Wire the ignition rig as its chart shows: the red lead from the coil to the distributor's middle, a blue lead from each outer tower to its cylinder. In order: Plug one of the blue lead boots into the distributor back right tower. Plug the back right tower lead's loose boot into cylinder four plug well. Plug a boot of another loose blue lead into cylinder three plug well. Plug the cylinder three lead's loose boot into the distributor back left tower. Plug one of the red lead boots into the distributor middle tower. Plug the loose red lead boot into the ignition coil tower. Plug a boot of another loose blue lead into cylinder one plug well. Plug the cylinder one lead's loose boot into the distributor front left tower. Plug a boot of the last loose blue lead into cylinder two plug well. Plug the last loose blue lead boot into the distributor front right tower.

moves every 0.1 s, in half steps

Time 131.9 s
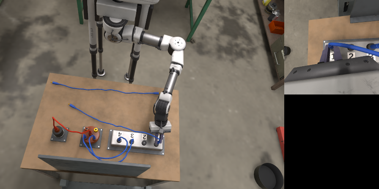C562 R567786318506581442400500490014e585723440

R500512500e500502500
R500506500500500500500
hold
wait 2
R500508500
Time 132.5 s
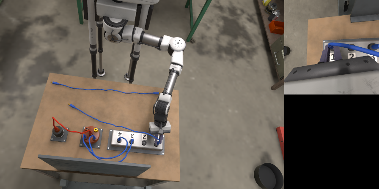C562 R567787318506581442400500490014e585724440

R500516500
R500518500
R500514500
R500514500
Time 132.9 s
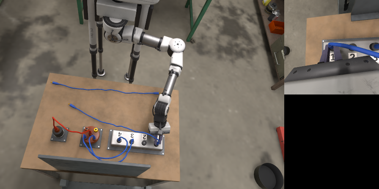C562 R567790318506581442400500490014e585726440

R500516500
hold
R501512497
hold
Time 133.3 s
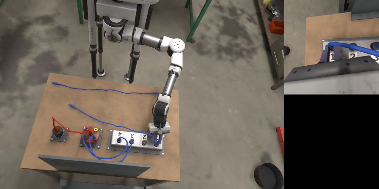C562 R567791319506581442401500490014e585726440

hold
R500520500
R500530500503500501500
R500530500
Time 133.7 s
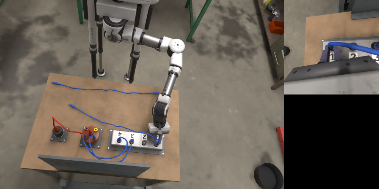C562 R567792319506581441400501490014e585727440

R500532500505500502500
R500534500
R500532500507500501500e497500490
R500534500e497500490
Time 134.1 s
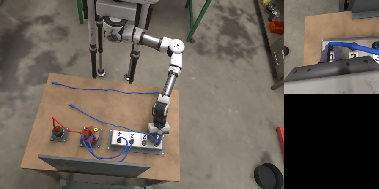C562 R567793319506581441400500490014e585728440

hold
hold
R500522500505500502500
R500508500503500501500
